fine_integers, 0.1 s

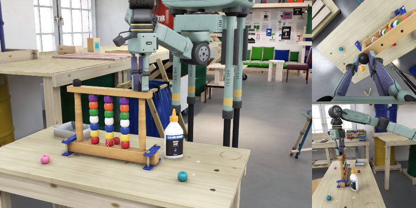R 866 54 249, 0 0 -100, -57 -82 0, 24. Camera 1732 501 414, -88 -41 -23, -42 91 0
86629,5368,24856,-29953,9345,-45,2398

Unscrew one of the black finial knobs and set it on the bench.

86720,5414,24843,-31395,875,36,97
